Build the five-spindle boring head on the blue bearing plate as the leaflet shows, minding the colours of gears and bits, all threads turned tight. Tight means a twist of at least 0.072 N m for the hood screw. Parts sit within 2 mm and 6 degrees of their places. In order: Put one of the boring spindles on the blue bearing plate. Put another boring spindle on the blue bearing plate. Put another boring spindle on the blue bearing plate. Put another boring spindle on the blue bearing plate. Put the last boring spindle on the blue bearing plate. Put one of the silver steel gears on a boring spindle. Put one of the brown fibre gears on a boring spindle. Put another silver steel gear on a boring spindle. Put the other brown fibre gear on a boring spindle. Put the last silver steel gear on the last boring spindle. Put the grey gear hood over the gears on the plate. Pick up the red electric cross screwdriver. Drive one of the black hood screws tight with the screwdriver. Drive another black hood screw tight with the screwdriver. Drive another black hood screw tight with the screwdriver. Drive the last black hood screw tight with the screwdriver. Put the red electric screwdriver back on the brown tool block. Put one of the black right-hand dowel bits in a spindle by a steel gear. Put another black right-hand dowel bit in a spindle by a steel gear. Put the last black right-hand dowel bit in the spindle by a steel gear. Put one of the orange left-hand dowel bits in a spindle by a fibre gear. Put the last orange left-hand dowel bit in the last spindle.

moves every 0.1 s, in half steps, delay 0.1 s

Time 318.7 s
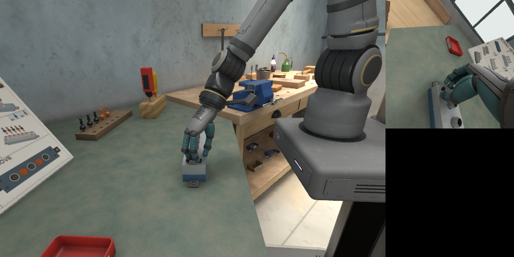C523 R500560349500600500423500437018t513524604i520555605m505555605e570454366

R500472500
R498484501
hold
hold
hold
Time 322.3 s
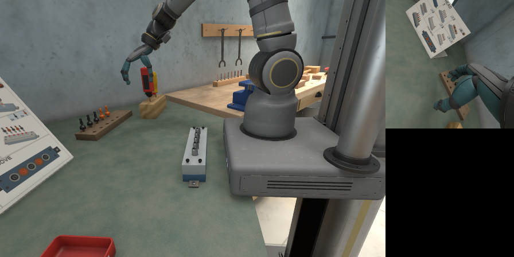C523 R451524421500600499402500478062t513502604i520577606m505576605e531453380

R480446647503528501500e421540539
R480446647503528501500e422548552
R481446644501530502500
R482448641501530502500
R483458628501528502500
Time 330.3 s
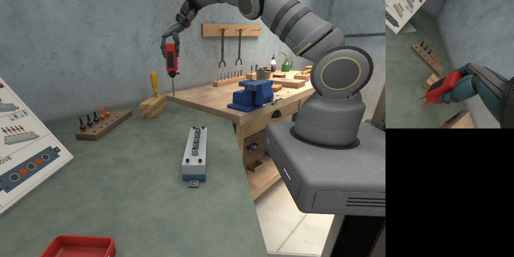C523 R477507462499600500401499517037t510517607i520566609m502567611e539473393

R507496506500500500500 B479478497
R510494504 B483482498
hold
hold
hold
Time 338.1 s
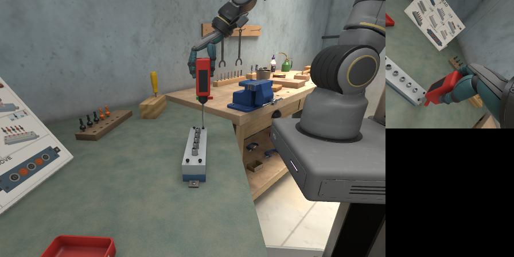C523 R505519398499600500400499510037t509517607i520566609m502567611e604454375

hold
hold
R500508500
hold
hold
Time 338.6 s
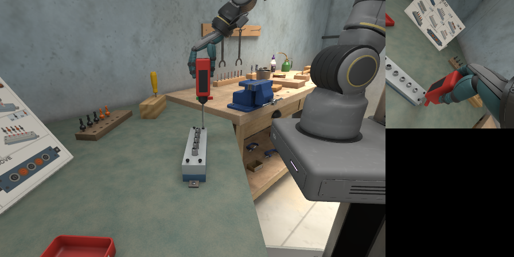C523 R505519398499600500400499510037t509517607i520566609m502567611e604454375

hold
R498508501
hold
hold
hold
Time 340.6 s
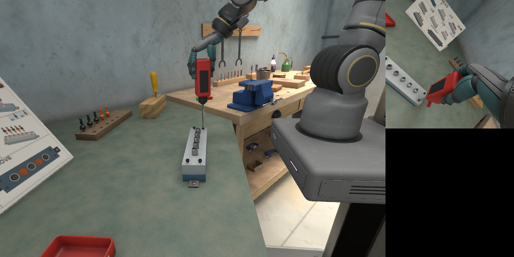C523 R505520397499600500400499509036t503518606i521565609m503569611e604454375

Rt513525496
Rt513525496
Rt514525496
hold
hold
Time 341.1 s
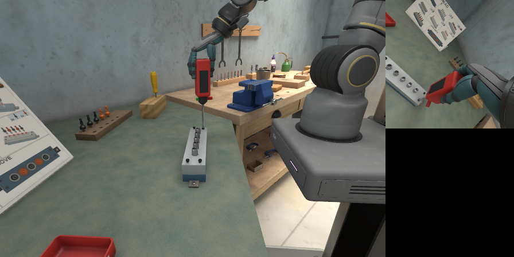C523 R505520397499600500400499509037t506518607i521566609m503569611e604454375

hold
hold
hold
hold
hold
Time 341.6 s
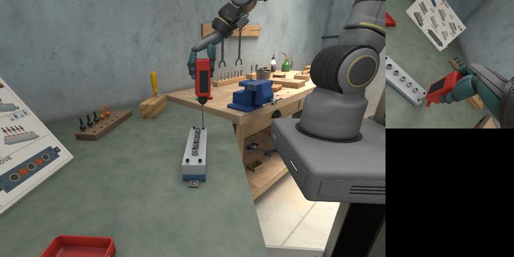C523 R505520397499600501400499508037t506518607i521566609m503569611e604454375

hold
R501502502499498498500
R501498502499490498500
R501496502499482498500
R499496503499476498500
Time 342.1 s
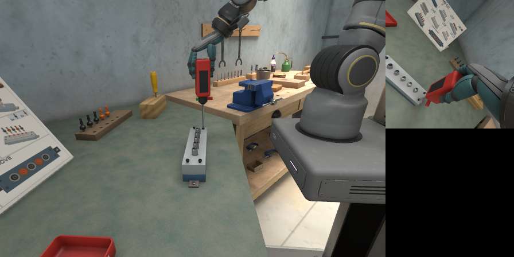C523 R505519398499600501400499507037t508518607i521566609m502569611e604454376

R499494503500472500500
R498494501498470501500
R500492500498470501500
R500492500498470501500
hold
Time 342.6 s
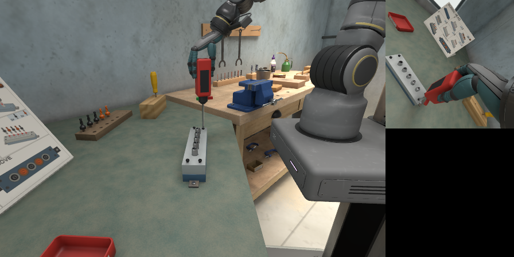C523 R505519398500600501401500484037t513517607i520567608m502567611e603454380

R499496503498490501500
R499498503
hold
hold
hold
hold
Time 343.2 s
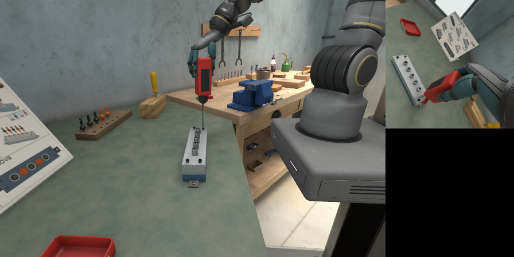C523 R505518398499600500403499475037t515517608i521567608m502567611e602454382

R498494501
R498490501
R498488501
R498486501
R496478500
R490470496502502499500
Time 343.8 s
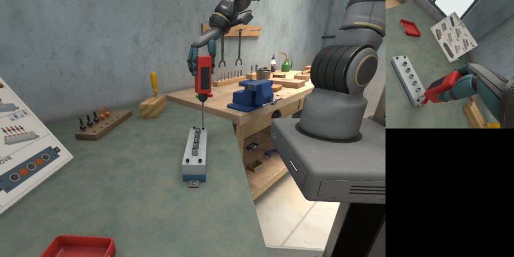C523 R505517398499600500403499475037t515517608i521567608m502567611e602455382

R470470491502510499500
R455478486500516500500
R458494487500514500500
R475508491500508500500
R490512497
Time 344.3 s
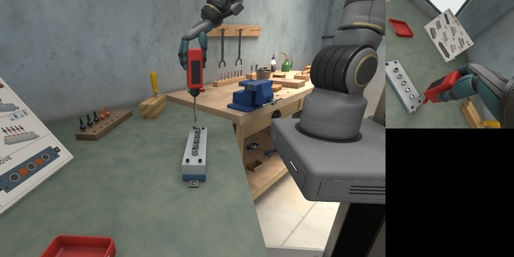C523 R499512396500600500401500483037t515517608i521567608m502567611e598453379

hold
hold
hold
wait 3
R500500511
R500502522
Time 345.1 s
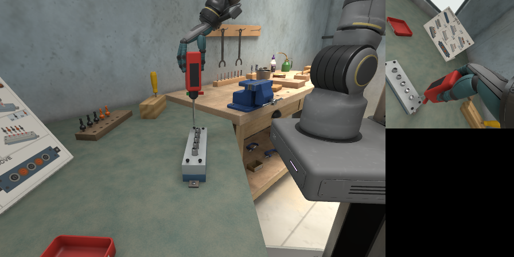C523 R498514395500600500401500484037t515517608i521567608m502567611e597453379

R500504530
R499504529
R499504520
R499504509
R499506503
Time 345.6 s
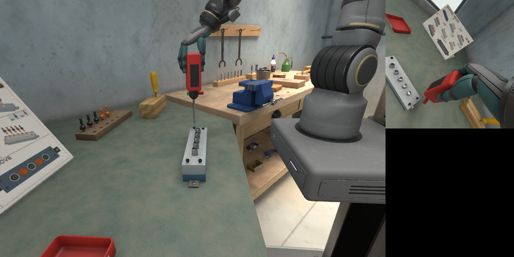C523 R498515400500600500401500483037t515517608i521567608m502567611e595452379

R498510501
R498512501
R498510501
R500508500
R500508500
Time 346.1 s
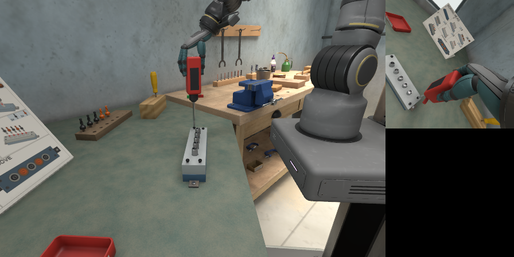C523 R498518400500600500401500484037t515517608i521567608m502567611e594452379

R500506500
R498508501
hold
hold
hold
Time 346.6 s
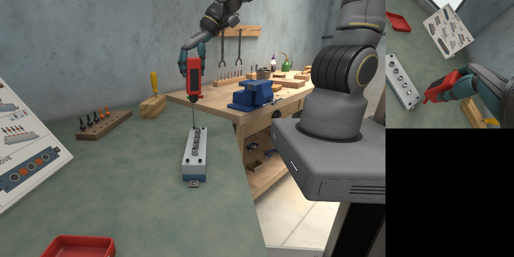C523 R498518401499600500401500484037t515517608i521567608m502567611e594452379

hold
hold
hold
hold
R500508500
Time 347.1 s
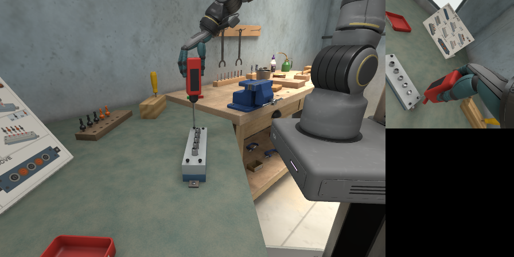C523 R498518400500600500401500484037t515517608i521567608m502567611e594452379

hold
hold
R498508501
hold
R498508501
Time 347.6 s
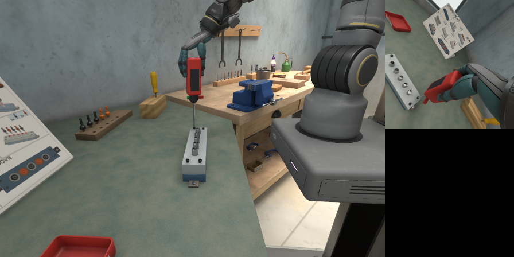C523 R498518400499600500401499484037t515517608i521567608m502567611e594452379

hold
hold
hold
hold
R498508501
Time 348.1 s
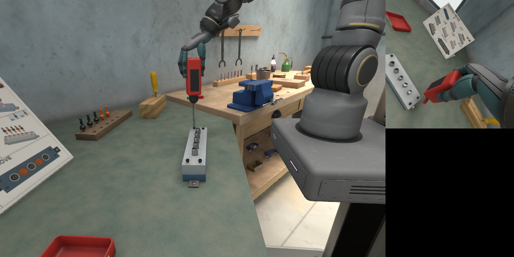C523 R498519401500600500401500484037t515517608i521567608m502567611e594452379

hold
hold
hold
hold
hold
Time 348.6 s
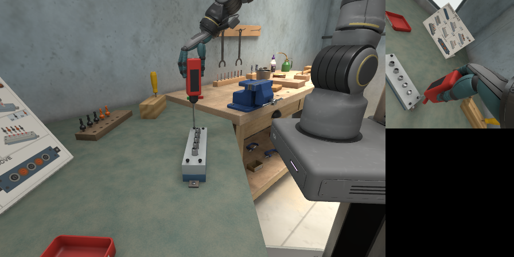C523 R498519401500600500401500484037t515517608i521567608m502567611e594452379

R500508500
hold
hold
hold
hold
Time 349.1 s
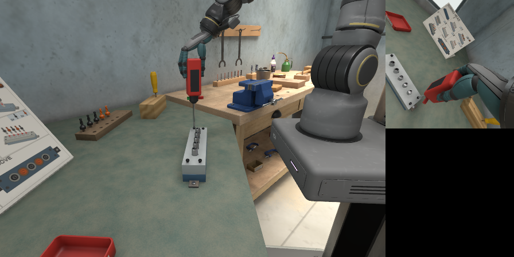C523 R498519401499600500401500484037t515517608i521567608m502567611e594452379

hold
hold
hold
hold
R498508501
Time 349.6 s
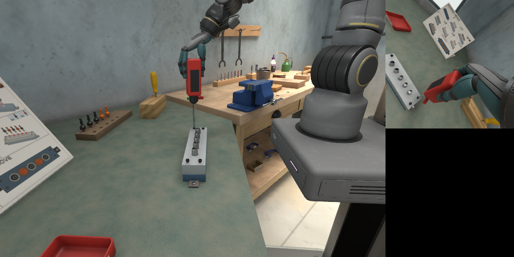C523 R498519401499600500401500484037t515517608i521567608m502567611e594452379

hold
hold
hold
hold
hold
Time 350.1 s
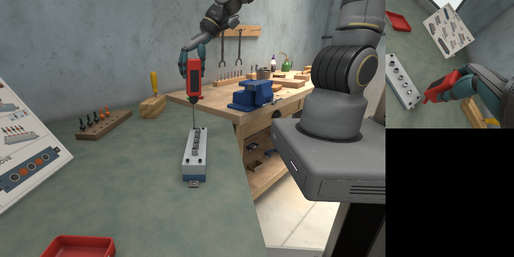C523 R498519401499600500401500484037t515517608i521567608m502567611e594452379

hold
hold
hold
hold
hold
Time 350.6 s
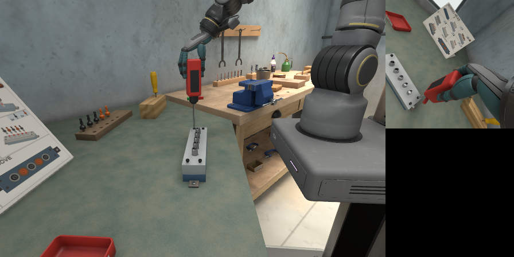C523 R498519401500600500401500484037t515517608i521567608m502567611e594452379

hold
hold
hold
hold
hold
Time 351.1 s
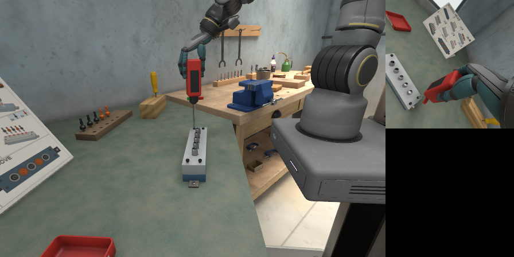C523 R498519401500600500401500484037t515517608i521567608m502567611e593452379

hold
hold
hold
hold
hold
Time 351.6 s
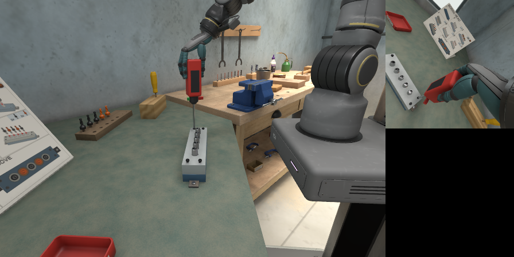C523 R498519400499600500401499483037t513518607i521567608m502568611e594452379

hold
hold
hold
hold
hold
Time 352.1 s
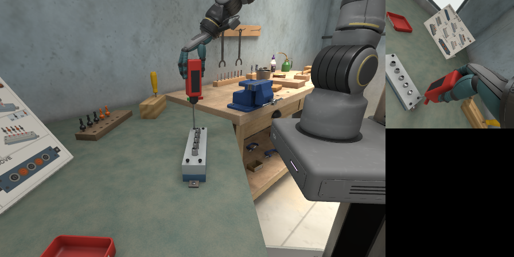C523 R498519400499600500402499482037t512518607i521567609m503569611e594452380

R497500503499498498500
R497496503499490498500
R497496503502478499500
R497494503502470499500
R497492503500466500500
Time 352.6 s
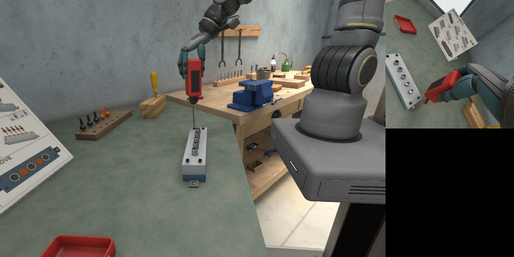C523 R498519401500600500404500474037t513518607i521567608m502568611e592452380

R496490502500466500500e467498498
R496492502500476500500e476498499
hold
hold
R500498500
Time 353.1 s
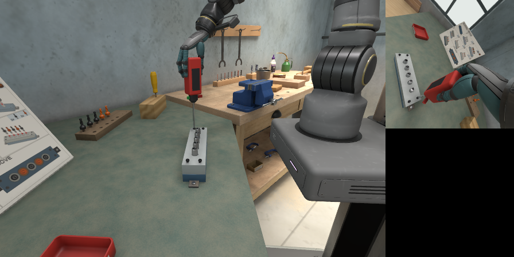C523 R498518401500600500410500456037t515518608i521567608m502567611e587452380

hold
hold
R498494501
R498492501
R500488500
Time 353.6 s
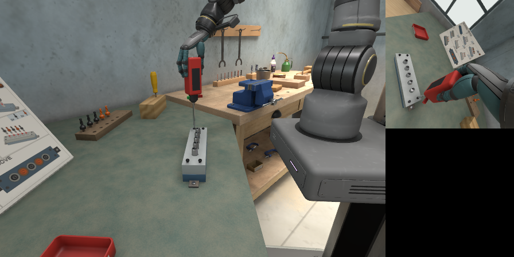C523 R498518401500600500410500456037t515518608i521567608m502567611e587452380

R500486500
R499476498
R499470492
R497462471500502500500
R493462447500508500500
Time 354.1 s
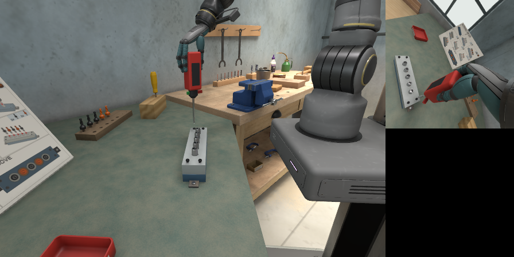C523 R498514400500600500410500456037t515518608i521567608m502567611e589452380

R490470413502514499500
R489484388502520499500
R486496372502522499500
R486500365502524499500
R485502368502524499500
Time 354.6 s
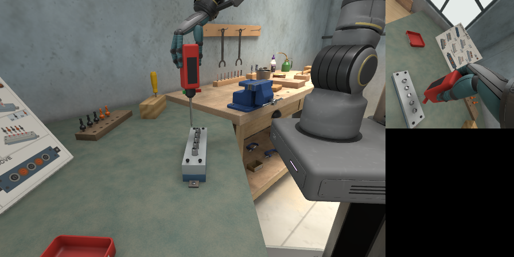C523 R496509381501600502406501466037t515518608i521567608m502567611e596453380

R487504373502522499500
R488510392500518500500
R491514415499514498500
R495518446499510498500
R497518471
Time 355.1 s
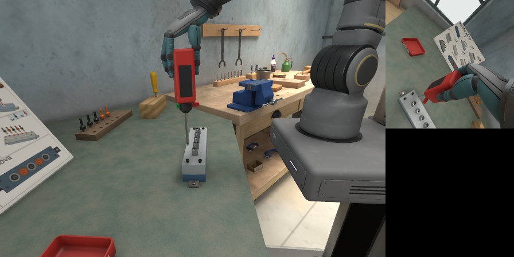C523 R493512354502600504402503482037t515518608i521567608m502567611e594451374

hold
R499504498
hold
hold
hold
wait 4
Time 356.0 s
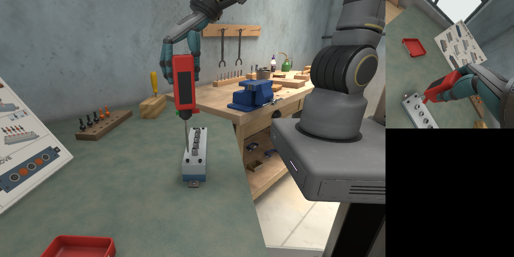C523 R493514351503600503401503484037t515518608i521567608m502567611e592451373

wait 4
R499498503
hold
hold
R497502497
R496506491
R496508491
R498508494
R498508501
R498510501
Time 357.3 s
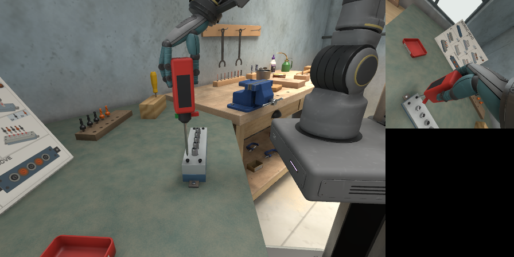C523 R492515350503600504401503484037t515518608i521567608m502567611e591451372

R499512503
R501510502
R501508502
R500506500
R498508501
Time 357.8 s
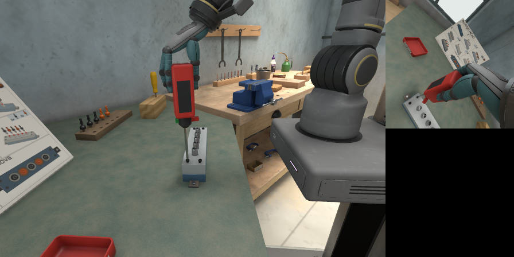C523 R492518350503600503401503484037t515518608i521567608m502567611e591451372

hold
R499508503
hold
hold
hold
